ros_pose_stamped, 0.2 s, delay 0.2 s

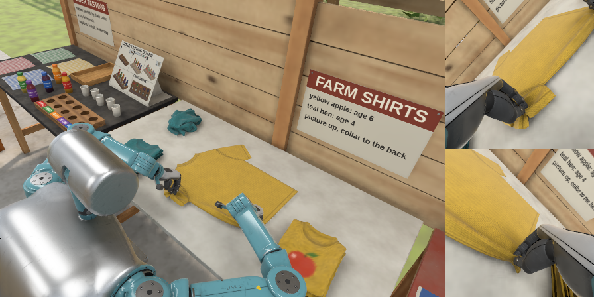R 597 -166 16, -3 0 -100, 100 -1 -3, 0, tips 12 44 122, 18 55 125, 3 56 125. L 514 167 25, -1 0 -100, -100 1 1, 0, tips 12 -48 121, 22 -52 125, 3 -51 124. Base. Camera -28 -536 906, 61 51 -60, 66 -75 4
right_pose: {position: {x: 0.5966, y: -0.1658, z: 0.0163}, orientation: {x: -0.709, y: -0.705, z: 0.011, w: 0.011}}
right_gripper: {position: 0.0000}
right_thumb: {thumb_x: 0.0118, thumb_y: 0.0440, thumb_z: 0.1219}
right_index: {index_x: 0.0182, index_y: 0.0545, index_z: 0.1246}
right_middle: {middle_x: 0.0034, middle_y: 0.0561, middle_z: 0.1250}
left_pose: {position: {x: 0.5136, y: 0.1672, z: 0.0253}, orientation: {x: 0.704, y: -0.710, z: -0.005, w: 0.003}}
left_gripper: {position: 0.0000}
left_thumb: {thumb_x: 0.0125, thumb_y: -0.0480, thumb_z: 0.1210}
left_index: {index_x: 0.0218, index_y: -0.0520, index_z: 0.1249}
left_middle: {middle_x: 0.0028, middle_y: -0.0511, middle_z: 0.1239}
base: {forward: 0.0000, left: 0.0000, turn_left: 0.000}

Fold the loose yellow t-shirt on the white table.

right_pose: {position: {x: 0.5992, y: -0.1663, z: 0.0253}, orientation: {x: -0.709, y: -0.704, z: 0.033, w: 0.031}}
right_thumb: {thumb_x: 0.0188, thumb_y: 0.0690, thumb_z: 0.1099}
right_index: {index_x: 0.0198, index_y: 0.0355, index_z: 0.1155}
right_middle: {middle_x: 0.0044, middle_y: 0.0451, middle_z: 0.1200}
left_pose: {position: {x: 0.5289, y: 0.1665, z: 0.0587}, orientation: {x: 0.704, y: -0.710, z: -0.011, w: 0.013}}
left_thumb: {thumb_x: 0.0181, thumb_y: -0.0694, thumb_z: 0.1098}
left_index: {index_x: 0.0191, index_y: -0.0320, index_z: 0.1148}
left_middle: {middle_x: 0.0043, middle_y: -0.0436, middle_z: 0.1200}
base: {forward: 0.0000, left: 0.0002, turn_left: 0.000}
